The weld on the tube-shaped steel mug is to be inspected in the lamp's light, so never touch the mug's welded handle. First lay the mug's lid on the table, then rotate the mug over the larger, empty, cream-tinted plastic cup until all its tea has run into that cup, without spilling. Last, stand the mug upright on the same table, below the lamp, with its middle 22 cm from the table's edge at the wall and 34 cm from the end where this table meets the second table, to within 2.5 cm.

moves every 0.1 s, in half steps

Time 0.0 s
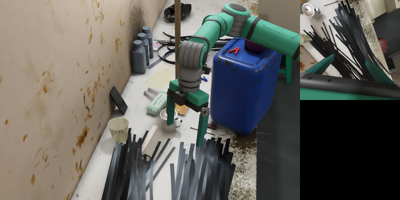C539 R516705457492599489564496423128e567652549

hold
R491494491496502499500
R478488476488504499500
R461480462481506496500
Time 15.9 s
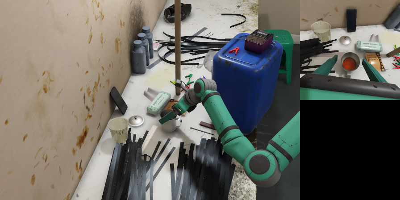C539 R504768551447577535555500584101e579731439

R499532502e512516501
R499516502e507508500
R500504500500500500497
hold
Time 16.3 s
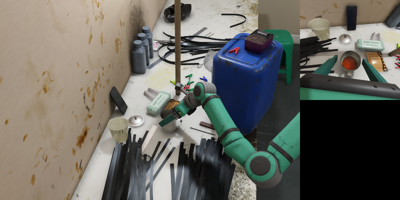C539 R504771551447577535555500584097e581733439

R500500500
R500500500500500500460
R500500500500500500460
R500500500500500500460
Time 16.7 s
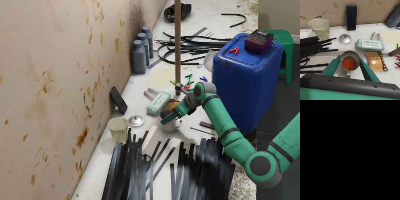C539 R504771551447577535555500584074e581733439

R500500500501500498490
R500500500501500498490
R500500500500500500490
hold
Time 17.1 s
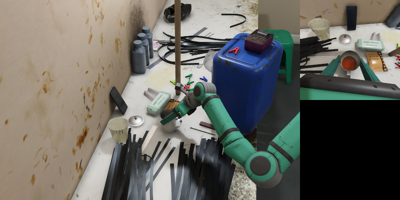C539 R504771551447577535555500584074e581733439

hold
hold
hold
hold
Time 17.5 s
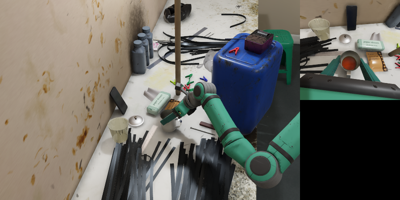C539 R504771551447577535555500584074e581733439

hold
R503500502
R505500504
hold
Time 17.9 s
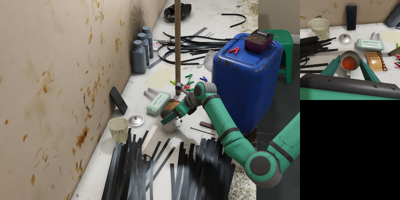C539 R504771552447577534555501584074e581733440

hold
hold
R498488499503500500500
R495474496
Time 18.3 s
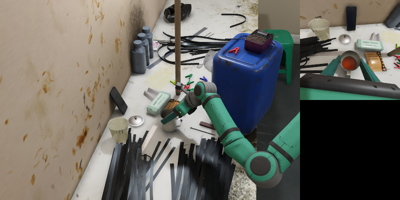C539 R504770551447577535555499584074e581733439

R491460491
R490448490498500499500
R486440482496500499500e473452490
R477436471493500500500
